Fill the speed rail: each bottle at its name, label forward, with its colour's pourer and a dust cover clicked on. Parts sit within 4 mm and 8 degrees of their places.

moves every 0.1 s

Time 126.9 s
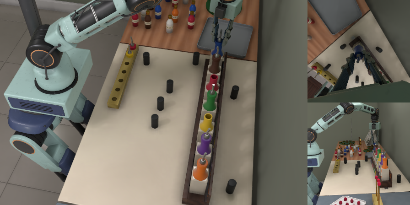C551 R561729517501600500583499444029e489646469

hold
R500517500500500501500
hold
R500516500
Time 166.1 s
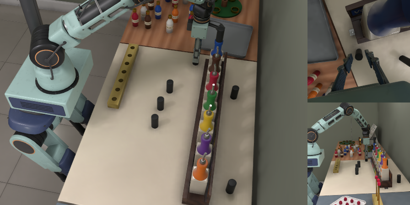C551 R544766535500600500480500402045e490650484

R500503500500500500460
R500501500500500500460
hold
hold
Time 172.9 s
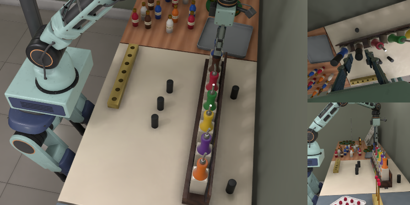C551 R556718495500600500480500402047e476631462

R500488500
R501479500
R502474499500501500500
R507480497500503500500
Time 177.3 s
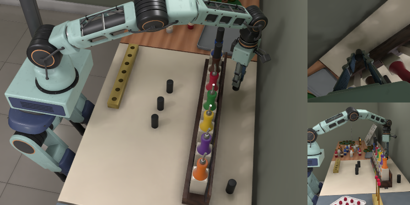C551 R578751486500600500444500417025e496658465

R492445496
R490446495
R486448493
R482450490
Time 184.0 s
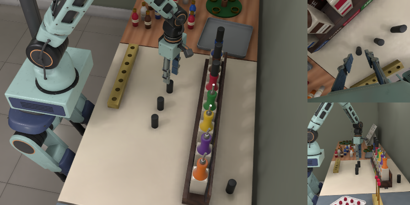C551 R515756495500600500444500417047e463622464

hold
hold
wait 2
R500504500
R500510499
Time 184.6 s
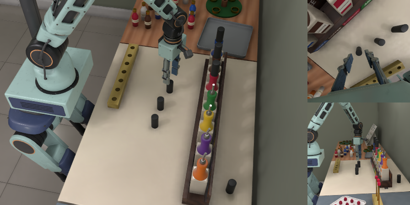C551 R515757495500600500444500417047e464622464

R499518500
R499522500
R500519500
R500513500500500500460
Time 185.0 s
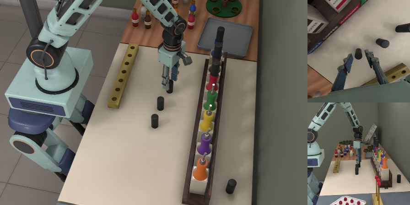C551 R514765495499600500444500417047e469626465

R500507500500500499460
R501503500500500499460
R500501500500500500460
hold
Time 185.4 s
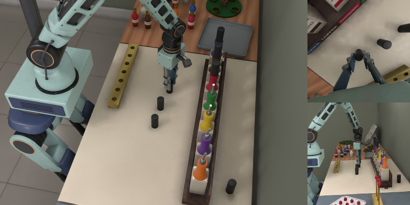C551 R514767495500600500444500417026e471627466

hold
hold
hold
R500494500
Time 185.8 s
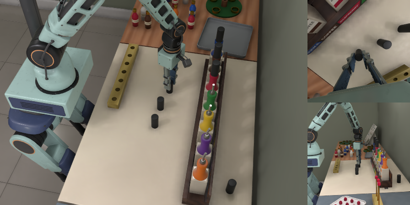C551 R514767495500600500444500417025e470627466

R501486500
R504475495
R508465489
R512458484
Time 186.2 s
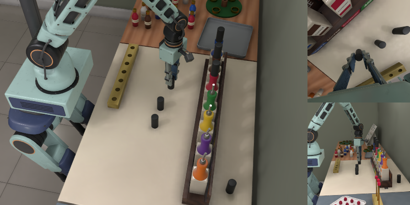C551 R516757493500600500444500417025e464622463

R515455479
R518454476
R519454475
R519456475e487494490
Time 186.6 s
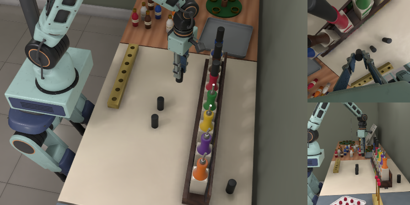C551 R523737483500600500444500417025e455617459

R519456475
R519457473
R520458473
R521458472
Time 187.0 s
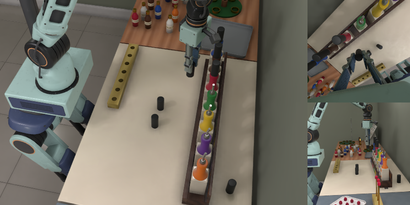C551 R531718471500600500444500417025e451616456

R522460471
R523465470500500500500
R523470469
R522484470
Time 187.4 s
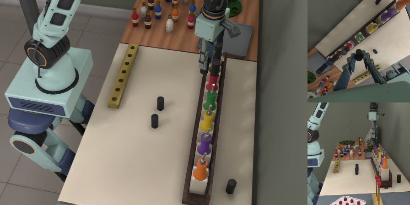C551 R541702459500600501444500417025e454618453

R520497474
R514506481
R508509489
R503506496
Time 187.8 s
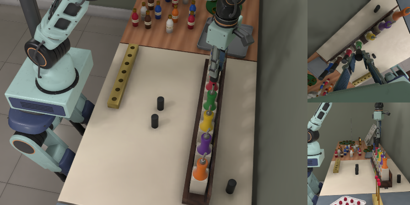C551 R547702450499600500444500417025e460622449

hold
hold
hold
hold
R500503500
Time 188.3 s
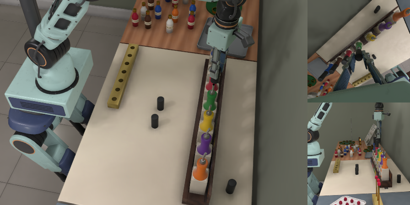C551 R547703450500600500444500417025e460622449

R500507500
R500512500
R500516500
R500518500
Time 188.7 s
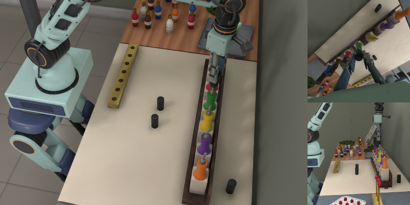C551 R547709450500600500444500417025e461622449

R500519500
R500519500e503504495
R500519500
R500518500
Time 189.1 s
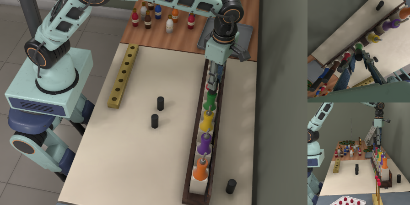C551 R547717450500600500444500417025e462624447

R500517501
R500513500
R500514500
R501515500
hold
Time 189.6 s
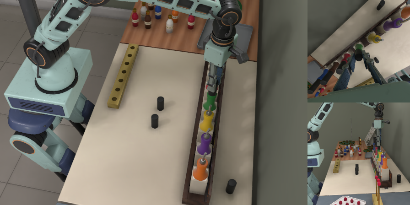C551 R547718450501600500444500417025e463624447

hold
R500510500
R500504500
R500500500
R500497500
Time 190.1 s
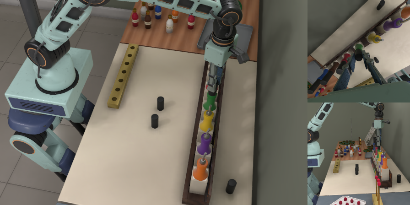C551 R547718450500600500444500417025e463624447

hold
hold
hold
R500500500
R500502500500500500522
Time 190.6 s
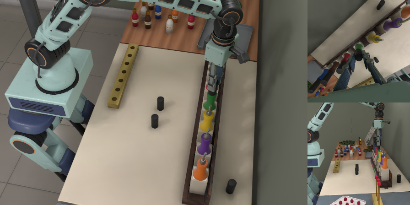C551 R547718450500600500444500417025e463624447

hold
R500500500
hold
R500499500
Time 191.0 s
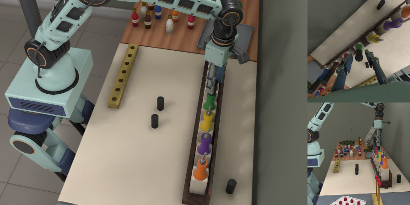C551 R547718450500600500444500417047e463624447

hold
hold
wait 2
R500495500
R500488500
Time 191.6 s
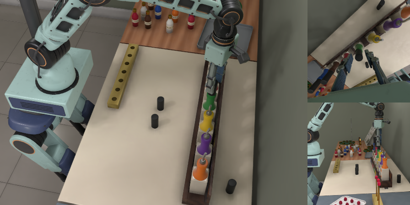C551 R547717450500600500444500417047e463624447

R498478501
R495473502
R488477506
R480488511
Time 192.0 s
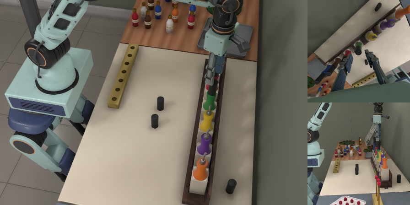C551 R545707451500600500444500417047e458621449

R473503514
R470516516
R469528517
R468535517
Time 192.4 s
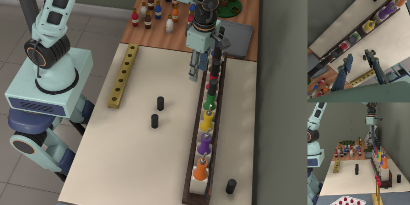C551 R532713458500600500444500417047e449615454

R468538516
R469538516e492496503
R470539516e496498501
R471541515
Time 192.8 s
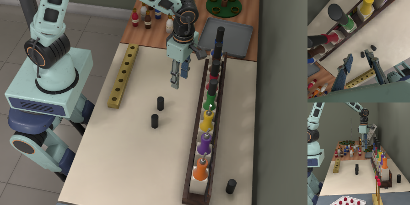C551 R519730465500600500444500417047e445613456

R473541515
R474541514
R477540512
R483535510
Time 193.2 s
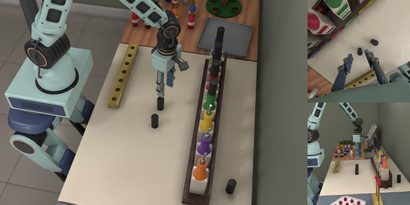C551 R508748471500600500444500417047e449615456

R490525506
R495516502
R498507500
R500502500
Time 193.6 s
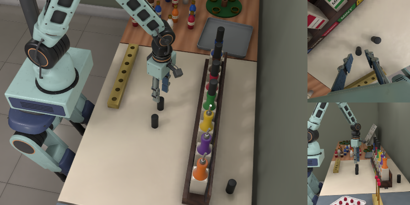C551 R505756473500600500444500417047e454617456

hold
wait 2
R500504500
R501510501
R500518501
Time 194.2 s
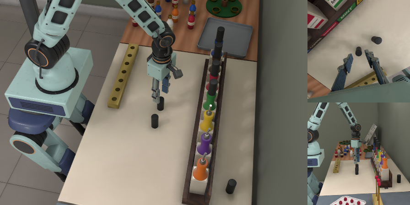C551 R505758473500600500444500417047e455618456

R500522500
R500519500
R500513500500500500460
R500507500500500499460
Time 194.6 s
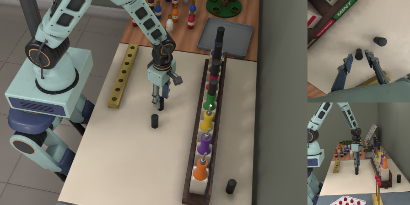C551 R505766473500600500444500417047e462621456

R500504500500500500460
R500501500500500500461
hold
hold
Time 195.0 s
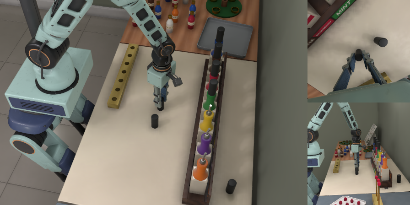C551 R505767473500600500444500417025e463622456

hold
hold
R500494500
R501486499
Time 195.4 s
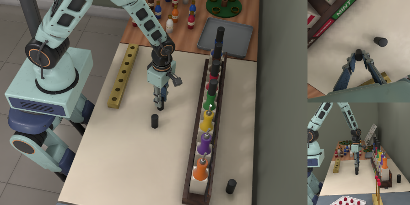C551 R505766473500600500444500417025e462621456

R504474495e481490494
R509464489e475487493
R514458483e474488494
R518455479e475489496
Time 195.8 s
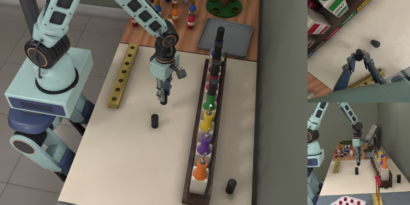C551 R508752469500600500444500417025e452616454

R520454476e480492497
R521455476
R522455475
R522457474
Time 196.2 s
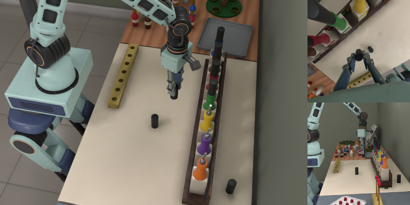C551 R517732458500600501444501417025e444613453

R523457473
R523457472
R524458472
R524461471
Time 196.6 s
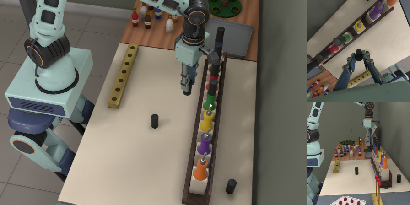C551 R527713447500600501444501417025e444614451

R526464469
R526471469
R525484470
R523497473
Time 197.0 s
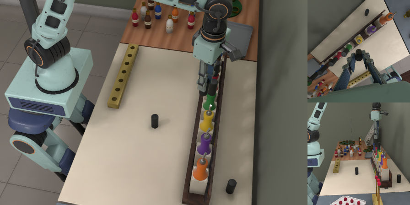C551 R537701434500600501444500417025e452618446

R517506481
R509509489e508508491
R503506496e502503494
hold
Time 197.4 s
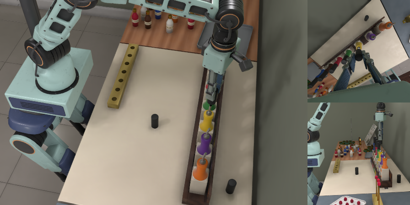C551 R542703428500600500444500417025e456622441

hold
R500501500
hold
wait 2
R500503501
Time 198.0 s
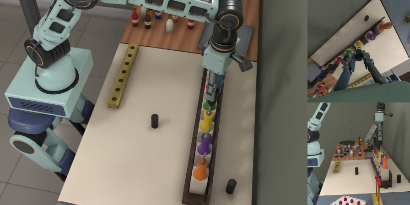C551 R542703428500600500444500417025e456622441

R499506501
R499511501
R499515500
R500518500
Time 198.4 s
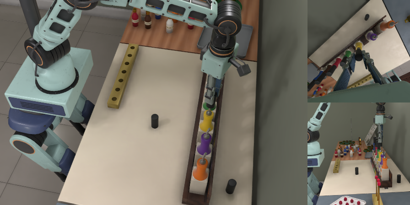C551 R542709429500600500444500417025e457622441

R500519500
R500519500
R500519500
R500518500
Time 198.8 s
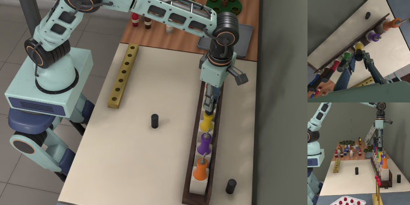C551 R542717429500600500444500417025e458624440

R500517500
R500513500
R500514500500500500500
R500515500
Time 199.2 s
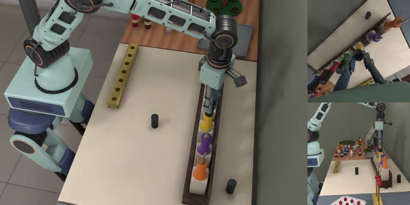C551 R542719429500600500444500417025e459624440

hold
hold
R500510500
R500505500
R500501500
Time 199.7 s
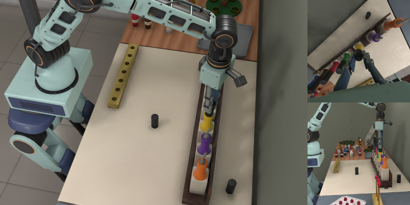C551 R542719429500600500444500417025e459624440

R500498500
R500497500
hold
hold
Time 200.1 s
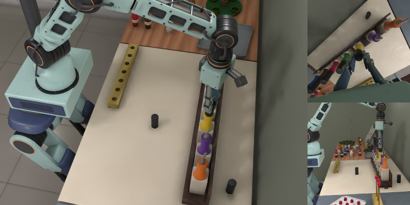C551 R542718429500600500444500417025e458624440

hold
R500501500
R500503500500500500523
hold
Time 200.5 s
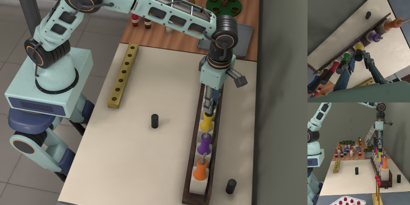C551 R542719429500600500444500417032e459624440

R499500500
hold
R500499500
hold
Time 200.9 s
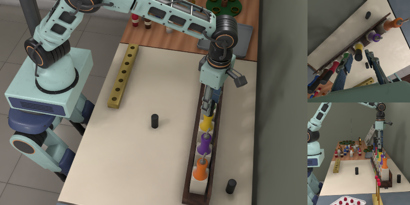C551 R542718429500600500444500417048e458624440

hold
R500495500
R499488500
R498478501
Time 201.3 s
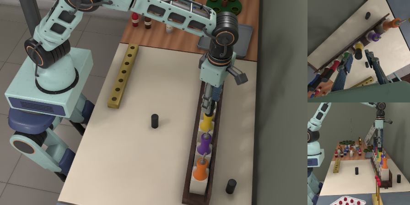C551 R542715429500600500444500417048e458623440

R496473502
R488477506
R480487511
R473503515
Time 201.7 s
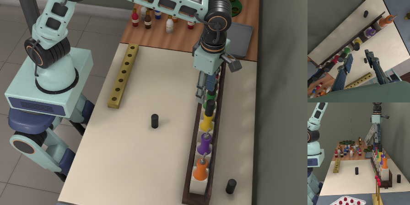C551 R535707432501600500444500417048e452619444

R470517517
R469528517
R468533517e483492508
R468537517e486494506
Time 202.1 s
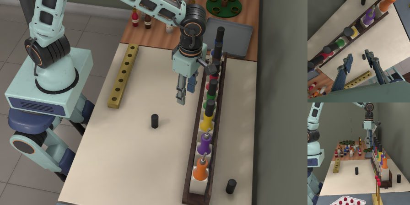C551 R522720440500600500444500417048e443614449

R468539516
R470539517
R471540516
R472540515
